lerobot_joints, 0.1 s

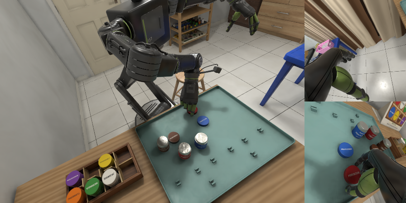R joints 95 24 -120 113 -111 96 -21, 415 -162 20, -1 1 -100, 40 -92 -1, 39, tips 15 10 124, 15 83 126, 6 43 74, -10 40 66, -21 39 60. L joints 70 70 -53 127 66 -86 52, 437 281 208, 0 0 -100, -100 0 0, 96, tips 15 12 123, 21 -106 124, 4 -106 125, -13 -107 122, -28 -104 102. Torso joints 382. Base. Camera 607 -566 570, -52 45 -73, 77 62 -17
{"right_j1.pos": 94.8, "right_j2.pos": 24.2, "right_j3.pos": -120.2, "right_j4.pos": 112.9, "right_j5.pos": -111.4, "right_j6.pos": 96.2, "right_j7.pos": -21.3, "right_grip.pos": 40, "right_thumb_x.pos": 15.0, "right_thumb_y.pos": 9.6, "right_thumb_z.pos": 124.4, "right_index_x.pos": 14.7, "right_index_y.pos": 83.4, "right_index_z.pos": 125.6, "right_middle_x.pos": 6.3, "right_middle_y.pos": 43.4, "right_middle_z.pos": 73.9, "right_ring_x.pos": -10.2, "right_ring_y.pos": 39.9, "right_ring_z.pos": 65.8, "right_little_x.pos": -21.5, "right_little_y.pos": 38.8, "right_little_z.pos": 59.7, "left_j1.pos": 69.9, "left_j2.pos": 70.3, "left_j3.pos": -52.7, "left_j4.pos": 127.2, "left_j5.pos": 66.0, "left_j6.pos": -86.1, "left_j7.pos": 51.7, "left_grip.pos": 100, "left_thumb_x.pos": 15.1, "left_thumb_y.pos": 12.0, "left_thumb_z.pos": 123.1, "left_index_x.pos": 21.1, "left_index_y.pos": -105.7, "left_index_z.pos": 124.2, "left_middle_x.pos": 4.0, "left_middle_y.pos": -106.2, "left_middle_z.pos": 125.3, "left_ring_x.pos": -12.5, "left_ring_y.pos": -106.9, "left_ring_z.pos": 121.5, "left_little_x.pos": -28.1, "left_little_y.pos": -104.4, "left_little_z.pos": 102.2, "t1.pos": 381.9, "forward.pos": 0.0, "left.pos": 0.0, "turn_left.pos": 0.0}

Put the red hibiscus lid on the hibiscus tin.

{"right_j1.pos": 94.9, "right_j2.pos": 24.3, "right_j3.pos": -120.2, "right_j4.pos": 113.2, "right_j5.pos": -111.4, "right_j6.pos": 96.3, "right_j7.pos": -21.2, "right_grip.pos": 39, "right_thumb_x.pos": 14.9, "right_thumb_y.pos": 12.0, "right_thumb_z.pos": 124.4, "right_index_x.pos": 14.7, "right_index_y.pos": 81.5, "right_index_z.pos": 125.6, "right_middle_x.pos": 6.3, "right_middle_y.pos": 43.4, "right_middle_z.pos": 74.0, "right_ring_x.pos": -10.2, "right_ring_y.pos": 39.8, "right_ring_z.pos": 65.8, "right_little_x.pos": -21.0, "right_little_y.pos": 38.9, "right_little_z.pos": 59.3, "left_j1.pos": 69.9, "left_j2.pos": 70.3, "left_j3.pos": -52.7, "left_j4.pos": 127.2, "left_j5.pos": 66.0, "left_j6.pos": -86.2, "left_j7.pos": 51.7, "left_grip.pos": 100, "left_thumb_x.pos": 15.1, "left_thumb_y.pos": 12.0, "left_thumb_z.pos": 123.1, "left_index_x.pos": 21.1, "left_index_y.pos": -105.7, "left_index_z.pos": 124.2, "left_middle_x.pos": 4.0, "left_middle_y.pos": -106.2, "left_middle_z.pos": 125.3, "left_ring_x.pos": -12.5, "left_ring_y.pos": -106.9, "left_ring_z.pos": 121.5, "left_little_x.pos": -28.1, "left_little_y.pos": -104.4, "left_little_z.pos": 102.2, "t1.pos": 381.9, "forward.pos": 0.0, "left.pos": 0.1, "turn_left.pos": 0.0}
